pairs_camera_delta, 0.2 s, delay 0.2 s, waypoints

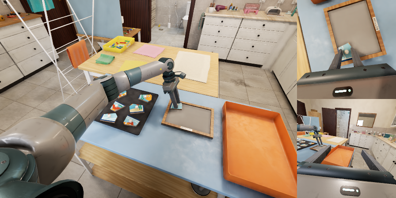R 529 283 230, 8 -62 78, 100 8 -4, 128. L 175 29 852, 33 80 50, -46 60 -65, 35. Base. Head 26 43. Camera 637, 0 -73 -68

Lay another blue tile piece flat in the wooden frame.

R: position x=+0 y=+0 z=+0 rotation rx=+0.0 ry=+0.0 rz=-0.1 | L: position x=+0 y=-5 z=-5 rotation rx=-0.3 ry=-0.4 rz=-0.1 grip=+3 | base forward=+0 left=+1 turn_left=+0.0 | head pan=-0.1 tilt=+0.0
